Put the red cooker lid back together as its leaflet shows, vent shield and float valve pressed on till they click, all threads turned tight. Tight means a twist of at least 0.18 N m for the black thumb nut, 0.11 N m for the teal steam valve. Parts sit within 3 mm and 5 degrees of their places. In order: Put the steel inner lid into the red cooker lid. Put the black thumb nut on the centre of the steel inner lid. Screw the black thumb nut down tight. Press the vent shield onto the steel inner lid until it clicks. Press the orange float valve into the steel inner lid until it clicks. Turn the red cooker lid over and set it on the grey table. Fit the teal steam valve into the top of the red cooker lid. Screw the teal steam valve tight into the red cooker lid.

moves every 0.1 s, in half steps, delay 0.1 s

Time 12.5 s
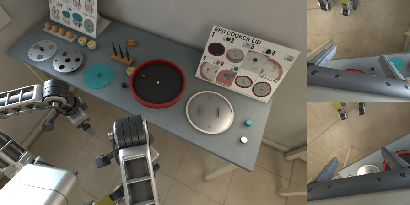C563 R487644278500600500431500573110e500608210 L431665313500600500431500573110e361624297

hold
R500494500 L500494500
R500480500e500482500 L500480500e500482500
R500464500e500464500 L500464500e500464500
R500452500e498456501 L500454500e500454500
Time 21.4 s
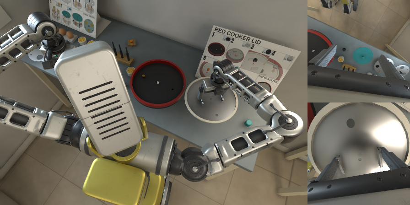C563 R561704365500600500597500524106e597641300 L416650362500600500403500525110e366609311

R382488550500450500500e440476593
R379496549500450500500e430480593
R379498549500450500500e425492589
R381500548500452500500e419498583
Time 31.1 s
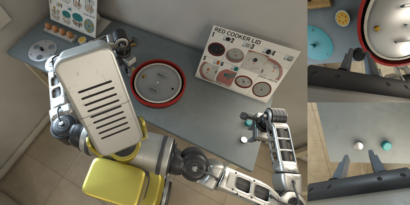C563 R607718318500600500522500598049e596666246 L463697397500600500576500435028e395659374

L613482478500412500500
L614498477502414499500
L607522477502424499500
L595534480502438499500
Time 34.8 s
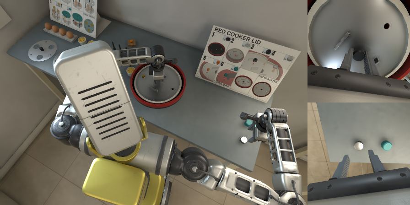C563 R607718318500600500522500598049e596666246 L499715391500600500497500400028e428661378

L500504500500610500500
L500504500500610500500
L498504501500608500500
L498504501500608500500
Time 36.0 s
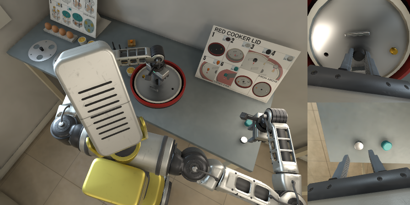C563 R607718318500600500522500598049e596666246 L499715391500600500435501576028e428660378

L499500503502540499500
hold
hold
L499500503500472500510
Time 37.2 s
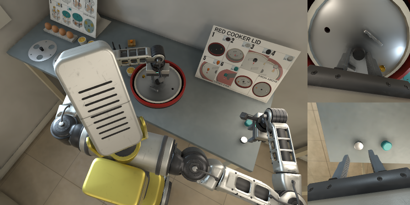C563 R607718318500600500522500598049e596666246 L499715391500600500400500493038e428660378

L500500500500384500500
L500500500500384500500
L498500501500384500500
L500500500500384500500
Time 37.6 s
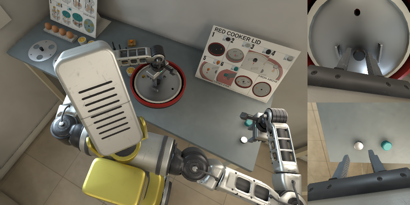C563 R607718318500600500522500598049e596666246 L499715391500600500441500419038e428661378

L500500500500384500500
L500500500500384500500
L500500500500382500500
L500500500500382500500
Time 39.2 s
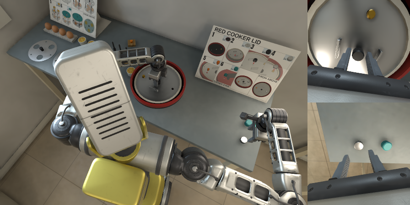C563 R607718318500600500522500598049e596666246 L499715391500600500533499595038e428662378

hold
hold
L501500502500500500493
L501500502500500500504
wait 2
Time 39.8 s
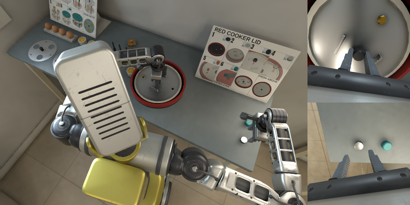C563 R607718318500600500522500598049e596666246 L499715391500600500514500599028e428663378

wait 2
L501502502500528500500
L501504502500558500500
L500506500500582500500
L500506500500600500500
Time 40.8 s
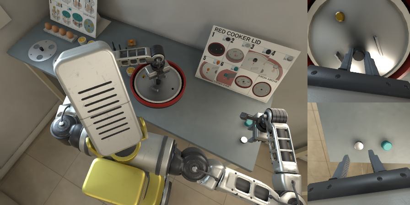C563 R607718318500600500522500598049e596666246 L499715391501600500594499535028e428662378

L500506500501610502500
L500506500499610503500
L498506501499610503500
L498506501501610502500
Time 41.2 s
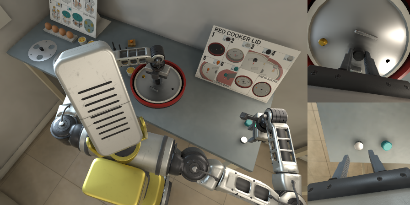C563 R607718318500600500522500598049e596666246 L499715391501600500590499456028e428662378

L498506501501610502500
L498506501501610502500
L498506501501610502500
L498506501501610502500
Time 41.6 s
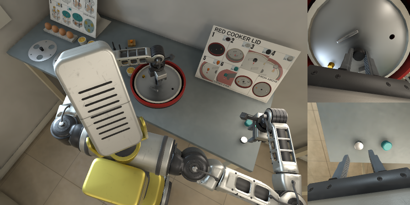C563 R607718318500600500522500598049e596666246 L499715391501600500530500404028e428661378

L498506501501610502500
L499506503500610500500
L499506503500610500500
L498506504502608499500
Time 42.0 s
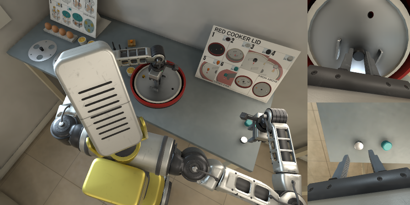C563 R607718318500600500522500598049e596666246 L499715391500600499451500413028e428661378

L498506504502608499500
L498506504502610499500
L499506503502610499500
L499506503502610499500
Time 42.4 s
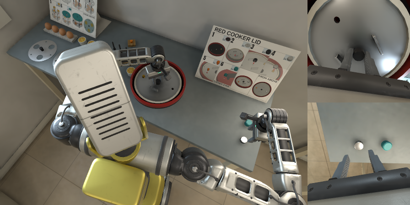C563 R607718317500600500522500598049e596666246 L499715391500600499403500475028e428661378

L499506503502610499500
L501506504500610500500
L501504504500610500500
L499504503502606499500
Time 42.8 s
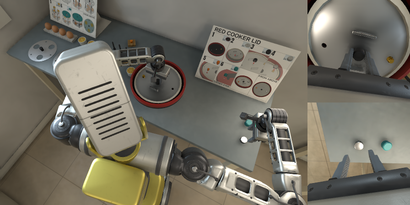C563 R606718318500600500522500598049e596666246 L499715391500600499415500553028e428660378

L499502503502592499500
L499502503500572500500
L501500502500540500500
hold
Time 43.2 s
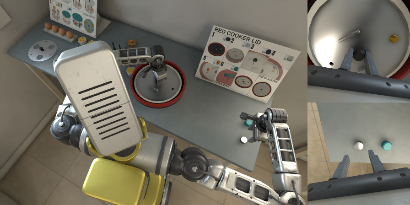C563 R607718318500600500522500598049e596666246 L499715391500600500461500592028e428660378

L501500502
L501500502500502500500
hold
hold
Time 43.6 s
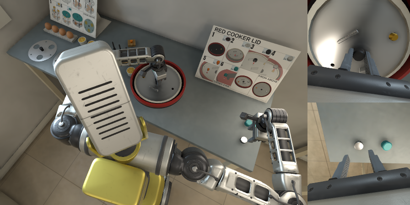C563 R607718318500600500522500598049e596666246 L499715391500600499463501593028e428660378

L501500502502472499510
L501500502502440499500
L500502500500412500500
L499502498500394500500
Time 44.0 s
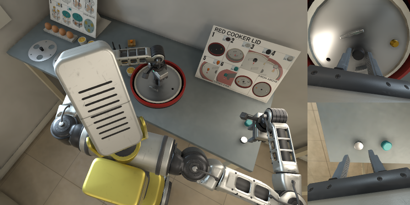C563 R607718318500600500522500598049e596666246 L499715391501600500437500578038e428660378

L500500500500386500500
L500500500500384500500
L500500500500382500500
L500500500500384500500
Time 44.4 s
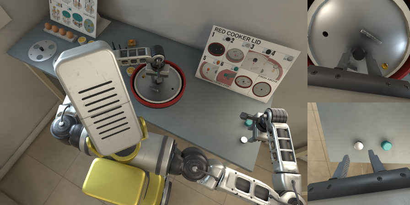C563 R607718318500600500522500598049e596666246 L499715391500600500400500504038e428660378

L500500500500384500500
L500500500500384500500
L500500500500384500500
L500500500502384499500
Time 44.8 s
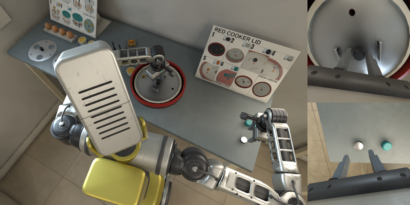C563 R607718318500600500522500598049e596666246 L499715391500600500433500426038e428661378

L500500500502384499500
L500500500500382500500
L500500500499382498500
L500500500500384500500
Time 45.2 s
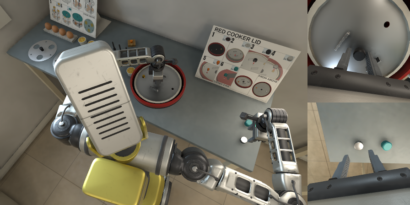C563 R607718318500600500522500598049e596666246 L499715391500600500514500401038e428661378

L500500500500384500500
L500500500500384500500
L500500500500384500500e500496500
L500500500500384500500
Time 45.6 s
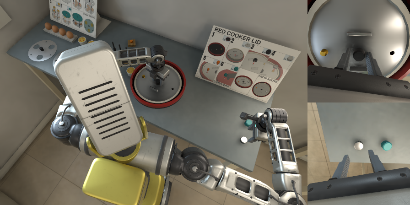C563 R607718318500600500522500598049e596666246 L499715391500600500585500447038e428662378

L500500500500384500500
L500502500500384500500
L500500500500384500500
L500500500500384500500
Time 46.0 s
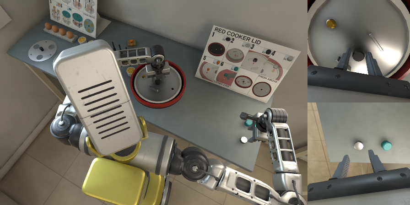C563 R607718318500600500522500598049e596665246 L499715391500600500595500531038e428662378

L500500500500384500500
L500500500500386500500
L500500500500402500500
L500500500500426500484
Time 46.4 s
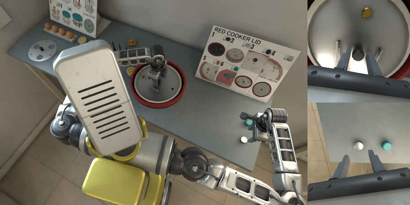C563 R607718318500600500522500598049e596665246 L499715391500600500540500592038e428663378

L500500500500458500500
L500500500
L501500502500498500500
hold
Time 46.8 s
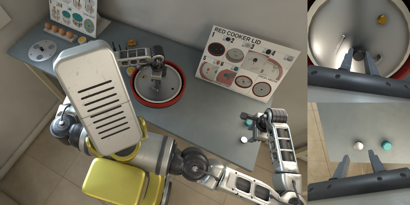C563 R607718318500600500522500598049e596665246 L499715391500600500515500599028e428663378

L501500502500500500493
L500500500500500500504
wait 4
L501502502500528500500
L501504502500558500500
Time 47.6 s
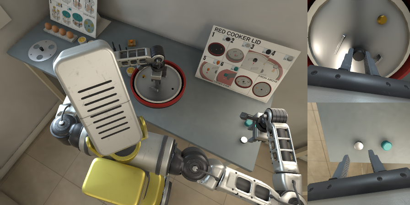C563 R607718318500600500522500598049e596665246 L499715391500600500515500599028e428663378

L501504502500582500500
L500504500500598500500
L500504500500608500500
L500504500500610500500
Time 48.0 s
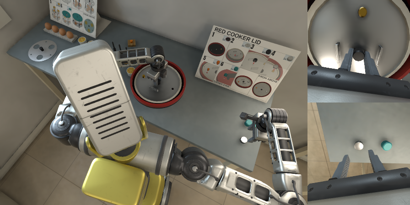C563 R607718318500600500522500598049e596665246 L499715391501600500565499576028e428663378

L500504500499610503500
L500504500501608502500
L500504500500608500500
L500504500500610500500
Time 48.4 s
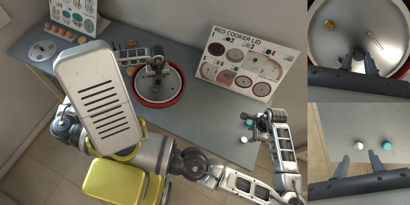C563 R607718318500600500522500598049e596665246 L499715391501600500600499505028e428662378

L500504500500610500500
L498504501501610502500
L498504501501610502500
L498504501501610502500
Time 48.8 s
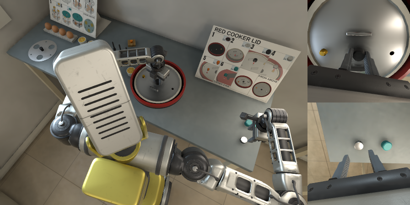C563 R607718318500600500522500598049e596665246 L499715391501600500572499431028e428661378

L498504501501608502500
L498504501501608502500
L498504501501610502500
L498504501501610502500
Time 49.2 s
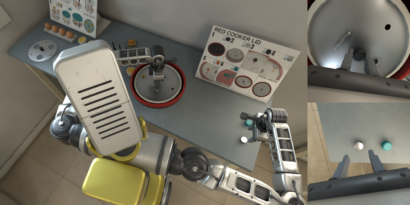C563 R607718318500600500522500598049e596665246 L499715391501600500500500400028e428661378

L499504503501610502500
L498504504500610500500
L498504504502610499500
L498504504502608499500
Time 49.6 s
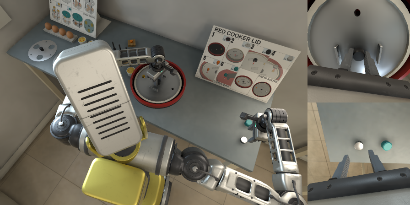C563 R607718318500600500522500598049e596665246 L499715391500600499427500432028e428661378

L499504503502608499500
L499504503502610499500
L499504503502610499500
L499504503502608499500
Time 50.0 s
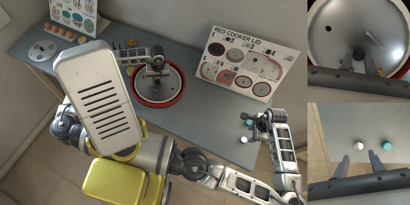C563 R607718318500600500522500598049e596665246 L499715391500600500400500506028e428660378

L501504504500608500500
L501502504500606500500
L499502503502592499500
L499500503502572499500
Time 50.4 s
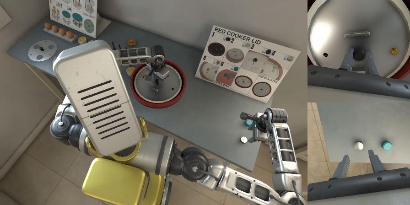C563 R607718318500600500522500598049e596665246 L499715391500600499434500576028e429660378

L501500502500540500500
L501500502500514500500
hold
hold
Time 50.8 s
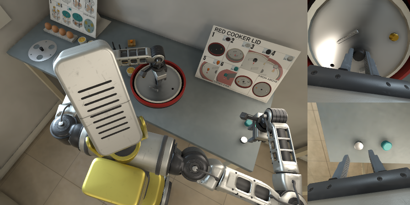C563 R607718318500600500522500598049e596666246 L499715391500600500463500593028e428660378

L501500502502472499510
L501500502500442500500
L501500502500414500500
L500502500500398500500
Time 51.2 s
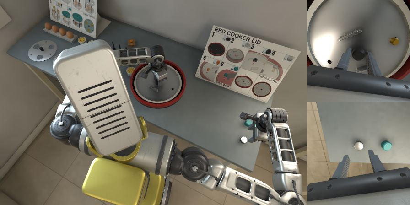C563 R607718318500600500522500598049e596665246 L499715391500600500445500583038e428660378

L499500498500390500500
L499500498500388500500
L500500500500388500500
L500500500500388500500
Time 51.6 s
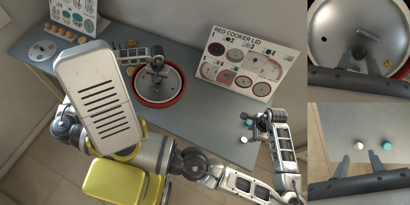C563 R607718318500600500522500598049e596665246 L499715391500600500402500518038e428660378

L500500500500388500500
L500500500500388500500
L500500500500388500500
L500500500500388500500
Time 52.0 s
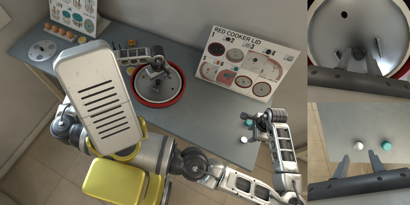C563 R607718318500600500522500598049e596665246 L499715391500600500421500439038e428661378

L500500500500388500500
L500500500500388500500
L500500500500388500500
L500500500500388500500
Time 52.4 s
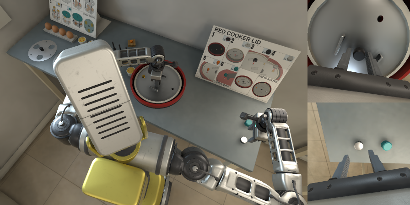C563 R607718318500600500522500598049e596665246 L499715391500600500493500400038e428661378

L500500500500388500500
L500500500500388500500
L500500500500388500500e498492501
Re500506500 L500500500500386500500
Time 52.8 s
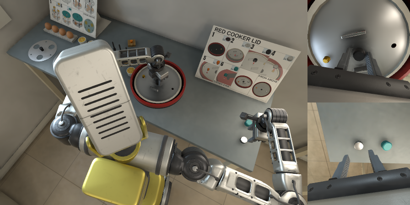C563 R607718318500600500522500598049e596665246 L499715391500600500569499428038e428662378

L500500500501386502500e497500499
Re500494500 L500500500500392500500
L500502500500408500500
L501498502500428500485
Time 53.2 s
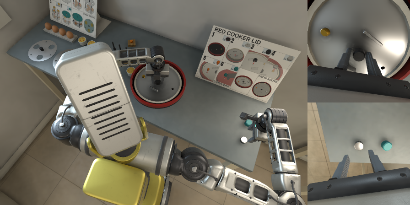C563 R607718318500600500522500598049e596667246 L499716391500600500600500503038e428661378

L499502498500458500500
hold
hold
L500500500500500500493
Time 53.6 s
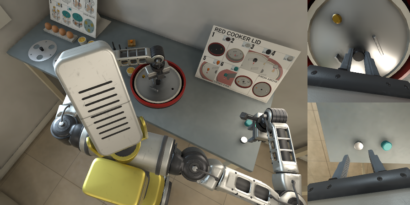C563 R607718318500600500522500598049e596666246 L499715391500600500593500537028e428661378

L500500500500500500504
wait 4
L500502500500526500500
L500504500500554500500
L500508500500576500500
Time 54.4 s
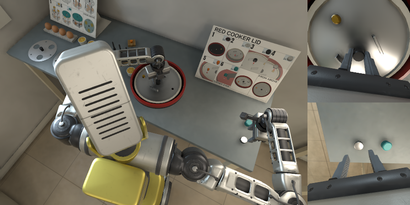C563 R607718318500600500522500598049e596666246 L499715391500600500595500530028e428661378

L500510500500590500500
L500510500500598500500
L500510500500600500500
L499510498500600500500
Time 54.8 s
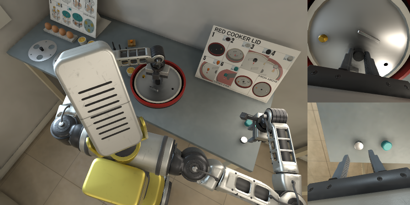C563 R607718318500600500522500598049e596666246 L499715391500600500595500467028e428661378

L497510499500600500500
L497510499500600500500
L497510499501600502500
L498510501501600502500
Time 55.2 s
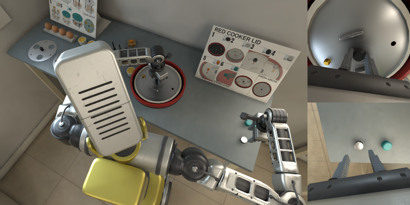C563 R607718318500600500522500598049e596666246 L500715391501600500547500412028e428660378

L497510502501600502500
L497510502501598502500
L497510502501596502500
L497510502501584502500
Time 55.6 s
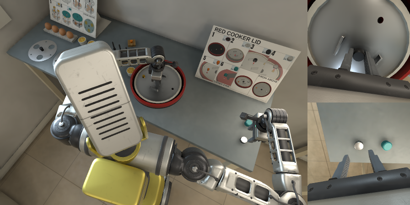C563 R607718317500600500522500598049e596666246 L500715391501600500475500403028e428660378

L497510502501568502500
L498510504501558502500
L498510504500552500500
L498510504500550500500
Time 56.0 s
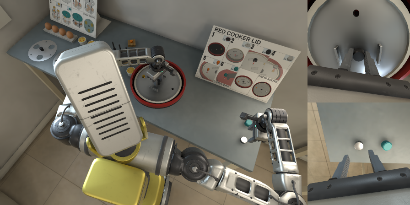C563 R607718318500600500522500598049e596666246 L500716391500600500429500430028e428660378

L498510504501550502500
L498510504501550502500
L498510504500550500500
L498510504500550500500
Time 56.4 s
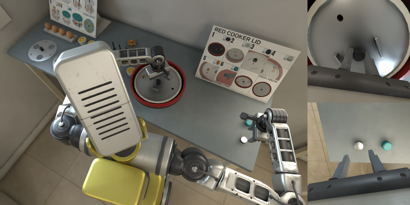C563 R606718318500600500522500598049e596666246 L499716391500600500408500461028e428660378

L499510506500550500500
L501502502500500500500
hold
hold
